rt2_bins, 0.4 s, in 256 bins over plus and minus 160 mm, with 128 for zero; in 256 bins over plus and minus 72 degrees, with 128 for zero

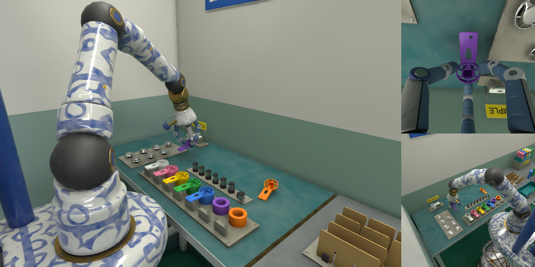R 522 267 68, 27 2 -96, 43 89 14, 37, tips 0 -27 146, 24 13 146, -22 13 146. Base. Camera -41 -468 416, 61 73 -32, 77 -64 -1

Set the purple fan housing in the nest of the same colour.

0 95 62 140 127 143 127 216 128 129 128 128 128 128 128 128 128 128 128 128
